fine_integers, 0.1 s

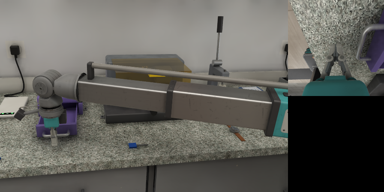R 899 -373 36, 0 0 -100, 0 -100 0, 0. Camera 787 423 526, -19 -90 -39, -98 19 4
89933,-37302,3555,31403,-5,-45,0

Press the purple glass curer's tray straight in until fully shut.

89947,-37294,3608,31403,-6,-41,0
